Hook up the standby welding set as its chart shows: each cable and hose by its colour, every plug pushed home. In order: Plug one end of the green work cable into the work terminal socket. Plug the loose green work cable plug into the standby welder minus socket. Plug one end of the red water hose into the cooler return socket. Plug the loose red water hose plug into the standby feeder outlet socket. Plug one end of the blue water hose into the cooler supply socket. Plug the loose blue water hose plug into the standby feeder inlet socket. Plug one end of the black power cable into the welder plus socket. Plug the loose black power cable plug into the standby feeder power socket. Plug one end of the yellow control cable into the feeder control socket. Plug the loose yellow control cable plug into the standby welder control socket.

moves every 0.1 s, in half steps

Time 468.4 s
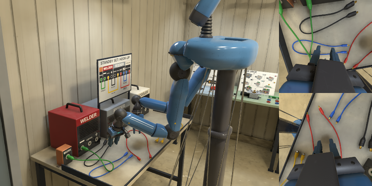C517 R505691633505592460401500488026e581648662 L469686583477594525575500567034e557657575

B494498557
B494497563
B494496565
B494497563
B495497556
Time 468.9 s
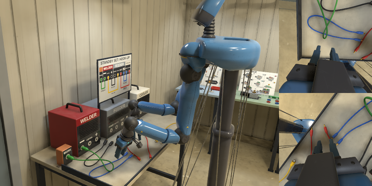C517 R506691607514592463406500465026e573648654 L483686550472594519557500582034e571657563

B496498544
B498498529
B499499513
hold
hold
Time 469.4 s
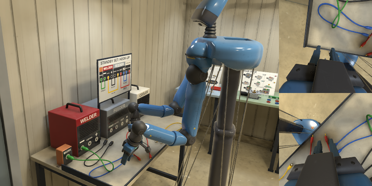C517 R508691597517592464410500456026e571648650 L490686539470594516549500587034e577657560

hold
hold
hold
R504502496
R504508494
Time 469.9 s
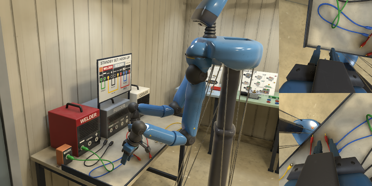C517 R508691598517592464410500456026e571648650 L490686539470594516549500587034e577657560

R504524496
R502542498
R500554500
R500558500
R500548500
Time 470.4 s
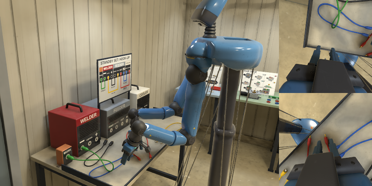C517 R509703597518592464410500456026e572648650 L490686539470594516549500587034e577657560

R500530500
R500512502
hold
R500500500
hold
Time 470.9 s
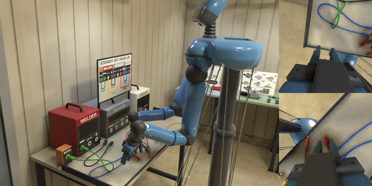C517 R509707597517592464410500456026e572648650 L490686539470594516549500587034e577657560

hold
R502506500496498498500
R502518500490496496500
R502532500
R502540500498498500500
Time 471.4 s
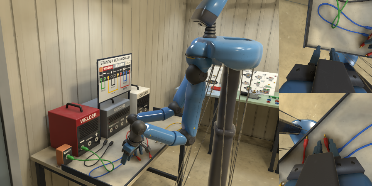C517 R509710597520590461411500455026e570648651 L490686539470594516549500587034e577657560

R502534500
R500522500
R500512500
R500504500500500500473
hold
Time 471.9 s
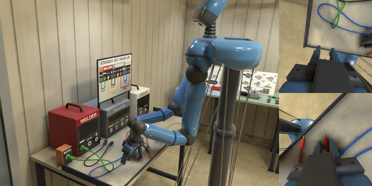C517 R509717597520590461411500454027e569647650 L490686539470594516549500587034e577657560

hold
hold
hold
hold
R500500500
R500488500
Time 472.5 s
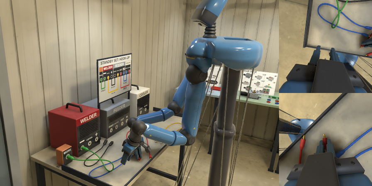C517 R509717597520590461411500454013e569647650 L490686539470594516549500587034e577657560

R500468500
R500448502500502500500
R501434510500506500500
R502434532498520498500
R503440558494534498500
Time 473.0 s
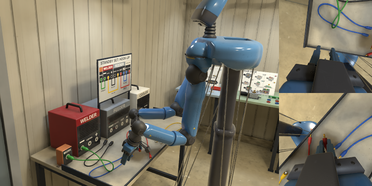C517 R509703600517590459408500461013e574650653 L490686539470594516549500587034e577657560

R504438580492546498500
R505432594492554498500
R505428600492558498500
R505428600492558498500
R503430600494558500500
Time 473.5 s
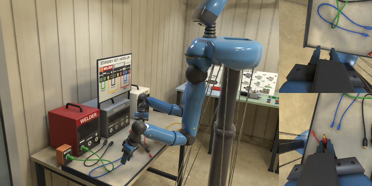C517 R511682628491586449401499516012e590656665 L490686539470594516549500587034e576657560

R501430602494560502500
R503430604494560502500
R503430606494560502500
R504430614494560504500
R510434623494560504500
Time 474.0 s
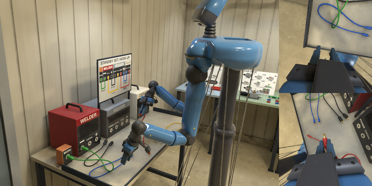C517 R512662659461582457426500567012e600657668 L490686539470594516549500587034e577657560

R520446629496556504500
R527460632498552504500
R532470630498546504500
R534476626498542504500
R536478624500540504500
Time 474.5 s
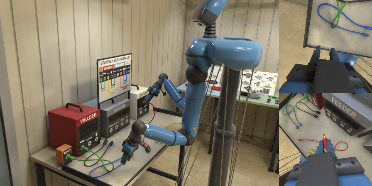C517 R520652694442578477463500593012e603657670 L490686539470594516549500587034e577657560

R536480624500540502500
R536480626500540502500
R536480626502538504500
R536480626502538504500
R538480626500540504500
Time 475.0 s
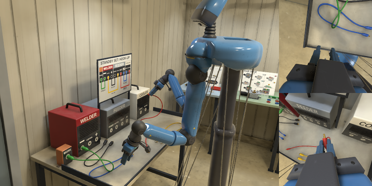C517 R530646728435576499499500600012e601657678 L490686539470594516549500587034e577657560

R538484626500540502500
R534498624502538500500
R520530611500536494500
R505566592499532488500
R491592570497526486500
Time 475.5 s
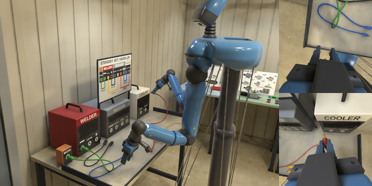C517 R536655757442579518531501595012e598655688 L490686539470594516549500587034e577657560

R481610553495520484500
R480618545495518480500
R480618543495516480500
R480614541493516482500
R482604539493516486500
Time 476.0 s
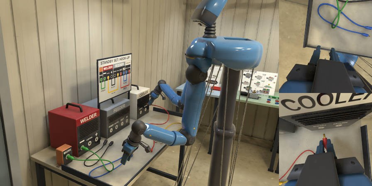C517 R530687769460589520545500589012e595653690 L490686539470594516549500587034e577657560

R487578527495512488500
R493550518498508492500
R498524508
R500506500500500500500
R500500498
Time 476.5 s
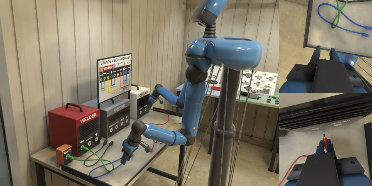C517 R529696773465591521550500587012e592652693 L490686539470594516549500587034e577657560

hold
hold
hold
hold
R498498500
hold
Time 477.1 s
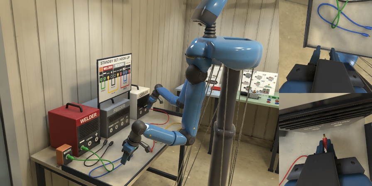C517 R528696773464591520549500587012e592652694 L490686539470594516549500587034e577657560

R500500500
hold
hold
R509500514
R516500531
R522510549
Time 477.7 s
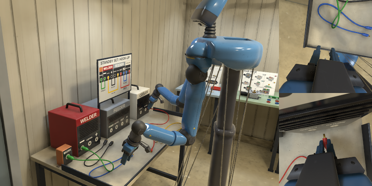C517 R531696778464591520549500587012e591651696 L490686539470594516549500587034e577657560

R521522559
R511534551
R498540534
R491530518
R488512509
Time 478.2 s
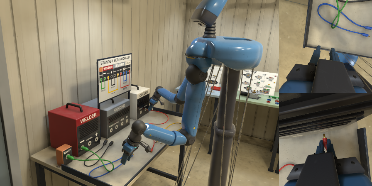C517 R531705788464591520549500587012e589647705 L490686539470594516549500587034e577657560

R484504507
R482500509
R484498509
R483500511
R486500509
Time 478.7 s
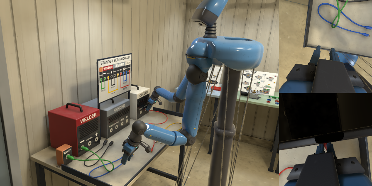C517 R528705789465591520549500587012e586645708 L491686539470594516549500587034e577657560

hold
hold
R486500509
R477500515
R471500519
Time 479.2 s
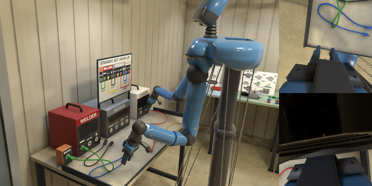C517 R527705790466592519549500587012e585644709 L491686538470594517549500587034e577657560

R471500519
R479500515
R485500511
R496500506
R504498498
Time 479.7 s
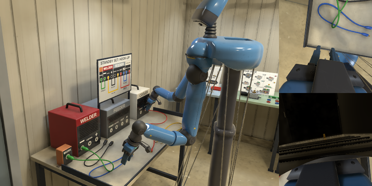C517 R527705790465592520549500587012e585644709 L490686539470594516549500587034e577657560

R506498498
hold
R502498498
hold
R502498500 B500500500
hold
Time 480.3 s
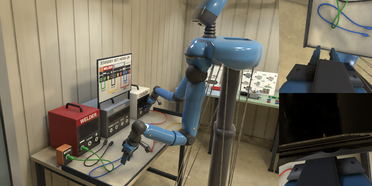C517 R527705790465591520549500587012e586645708 L490686539470594516549500587034e576657560

hold
hold
R502498500500500500514
hold
hold
hold
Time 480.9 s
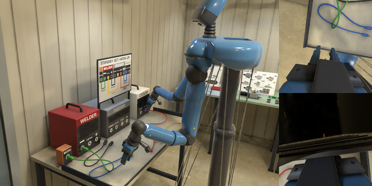C517 R527705790465591520549500587026e586644708 L490686539470594516549500587034e576657560

R500500498
R504490496
R508474492
R513458489
R513448481500496500500
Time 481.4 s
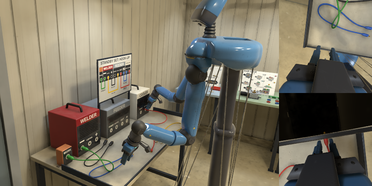C517 R528701789465591520549500587026e587646706 L490686539470594516549500587034e576657560

R510462456500488500500
R503482432500478500500
R499496406500468500500
R496500386500462500500
R496502374498458500500
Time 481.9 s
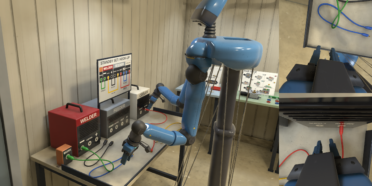C517 R530694768461591512528499596026e593653692 L490686539470594516549500587034e576657560

R497502372498458500500
R498502374500458500500
R498500374498456500500
R499500372498456500500
R499502372498458500500
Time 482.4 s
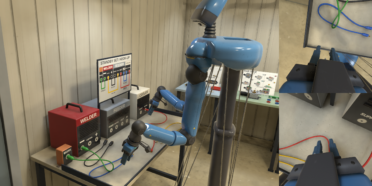C517 R529694732460591496487499599026e602657674 L490686539470594516549500587034e576657560

R501502372498458500500
R500500374498458500500
R500500374498456500500
R500502374498456502500
R500502374498458502500
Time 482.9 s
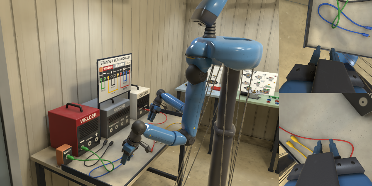C517 R529694701465592481453500588026e613657663 L490686539470594516549500587034e576657560

R502500374500458500500
R502500374500458500500
R502500374498458500500
R500500374498458500500
R500500376498458500500
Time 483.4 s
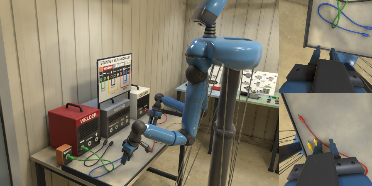C517 R530694662476592469420499560026e621657664 L490686539470594516549500587034e576657560

R502500376498456500500
R502502376498458500500
R502510384498462500500
R501520396498464500500
R502538422498472500500
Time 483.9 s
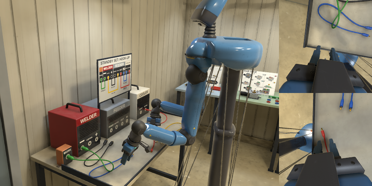C517 R531697630490592462403500525026e614657668 L490686539470594516549500587034e576657560

R500552452498484500500
R501548478498494500500
R500534492498498500500
R500518500
hold
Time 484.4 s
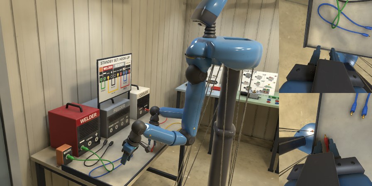C517 R531707623493592461402500518026e612657668 L490686539470594516549500587034e576657560

hold
hold
hold
R500510500
R498520500498498500500
R498532500
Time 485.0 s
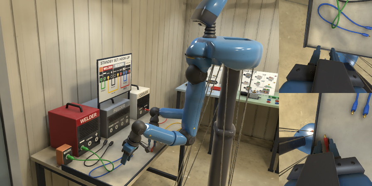C517 R531709624493591460401500517026e612657668 L490686539470594516549500587034e576657560

R500538500
R500534500
R500524500
R500512500
R500502500500500502473
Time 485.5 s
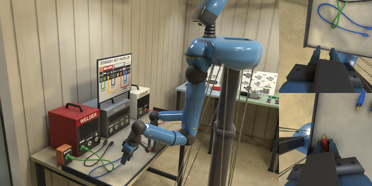C517 R531717624493591460401500517026e612657668 L490686539470594516549500587034e576657560

hold
hold
hold
hold
hold
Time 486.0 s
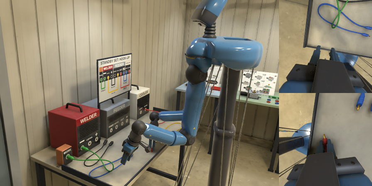C517 R531717624493591460401500517013e612657668 L490686539470594516549500587034e576657560

R500498500
R500484500
R500466500
R500442500
R498422504500502498500
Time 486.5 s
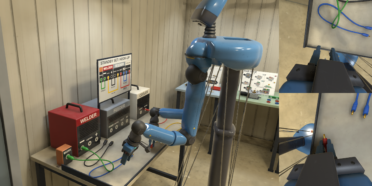C517 R531709624492591460401499517013e613657668 L490686539470594516549500587034e576657560

R487420513500512498500
R475432527500524500500
R460458544500540500500
R447482557500552500500
R441494565500558500500
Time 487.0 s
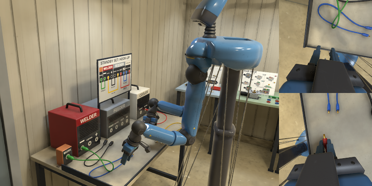C517 R520694635480591464414500550013e610658667 L490686539470594516549500587034e576657560

R438498569502562500500
R438500571502564500500
R440500571502562500500
R440500571502562500500
R440500571502562502500
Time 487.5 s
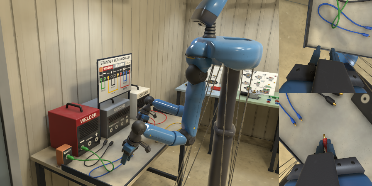C517 R505694653465591480452500588013e604657667 L490686539470594516549500587034e576657560

R442500573500562502500
R442500573500562500500
R444500571502562500500
R444498571502564500500
R446498571500562500500
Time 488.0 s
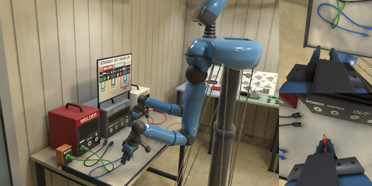C517 R488694675460591507517500599013e591656668 L490686539470594516549500587034e576657560

R448500567500558500500
R459502556502548500500
R470502541502536500500
R483504523500520500500
R494504508500508500500
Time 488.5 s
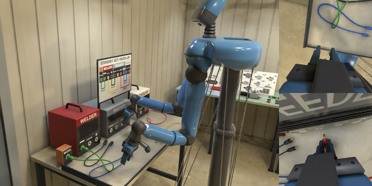C517 R479696687465592520549500587013e579653669 L490686539470594516549500587034e576657560

R500502502
hold
hold
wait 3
R502500498
hold
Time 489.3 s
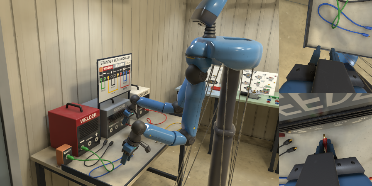C517 R479696687465591520550500587013e579653669 L490686539470594516549500587034e576657560

R502498500
hold
hold
R507500514
R516502531
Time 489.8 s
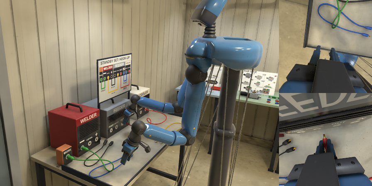C517 R480696688465591520550500587013e579653669 L490686539470594516549500587034e576657560

R523510549
R523522559
R509536551
R496542534502500502500
R489530517
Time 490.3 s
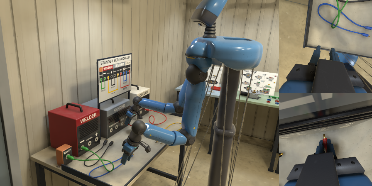C517 R483704701464591521550500587013e582654672 L490686539470594516549500587034e576657560

R489514509
R486504507
R484500509
R483498511
R484498509
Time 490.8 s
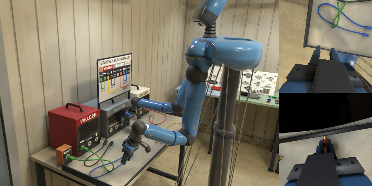C517 R479705703465591520549500587013e578652674 L491686538470594516549500587034e576657560

R486500507
R490500505
hold
hold
R486500509
R477500513
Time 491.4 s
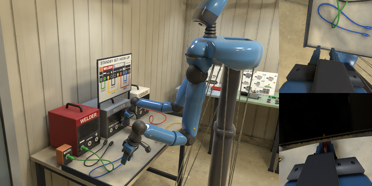C517 R478705704465591520549500587013e577652674 L491686538470594516549500587034e576657560

R473500517
R471500517
R479498511
R486498509
R496498502
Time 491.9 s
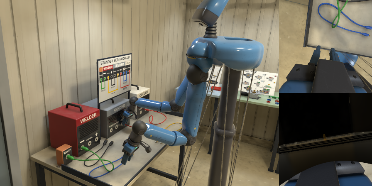C517 R477705705466592520550500587013e575651675 L491686538470594517549500587034e577657560

R506498496
R508498496
hold
hold
hold
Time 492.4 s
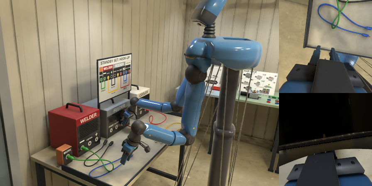C517 R477705705464591521549500587013e577652674 L490686539470594516549500587034e576657560

R502498498500500500500 B500500500
hold
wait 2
R500498500
hold
hold
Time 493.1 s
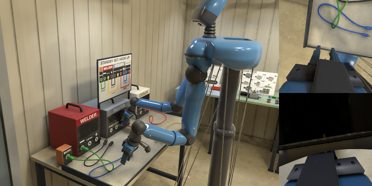C517 R477705705464591521549500587013e577652674 L490686539470594516549500587034e576657560

hold
R500498500500500500513 L502500498500502500493
L509500490498506498500
L515500481496514494500
L526500461495528490500
L537500442489540487500
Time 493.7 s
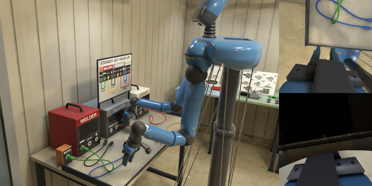C517 R477705705464591521549500587026e576652674 L493686536475595517556500583034e574657559

L544500428481546489500
R502498498 L546502422474550493500
R510484497 L546500418470552494500
R516468493 L548500416470554492500
R516450493 L548500416473554487500
